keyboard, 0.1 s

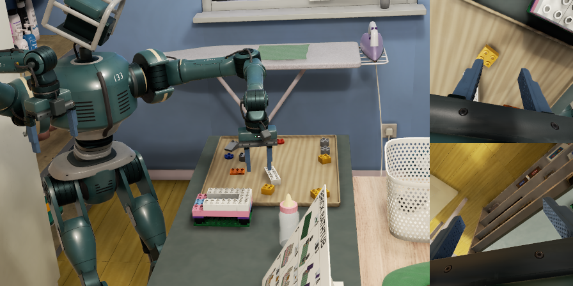R -451 619 1513, 0 100 -1, 62 0 78, 110. L 71 840 1738, 0 100 0, -100 0 0, 50. Base. Camera 945, -3 40 92, 100 7 0

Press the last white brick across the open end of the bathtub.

L> d10 f4 w25 q2
